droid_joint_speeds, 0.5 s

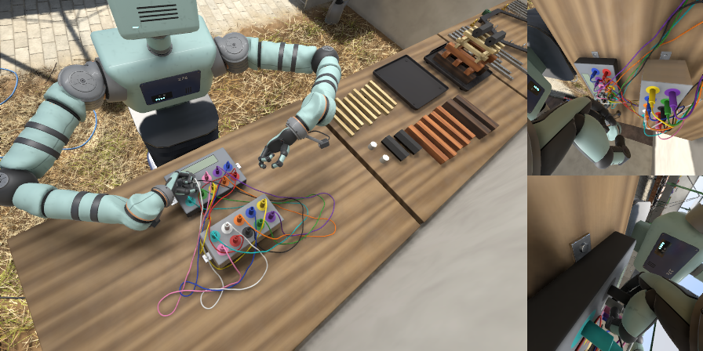R joints 79 65 -64 107 -51 71 3, 449 -45 871, 19 87 -45, -98 18 -6, 0, tips 12 31 88, 15 48 92, 6 38 53. L joints 88 80 -52 107 -60 59 -2, 563 117 1030, 63 -77 -9, 60 40 70, 11, tips 14 -23 90, 14 -56 92, 5 -37 62. Torso joints 121. Base. Camera 796 -108 1584, -35 33 -88, 47 87 14

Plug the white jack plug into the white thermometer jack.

[0.06, 0.04, 0.04, 0.06, 0.03, 0.01, 0.09, 0.85, -0.007, -0.059, 0.033, -0.015, 0.065, 0.036, -0.001, -0.003, 0.021, -0.01, 0.02, 0.01, 0.03, 0.01, -0.01, 0.01, 0.86, 0.000, 0.000, 0.000, 0.000, 0.000, 0.000, 0.000, 0.000, 0.000, 0.001, 0.000, 0.000, 0.000]
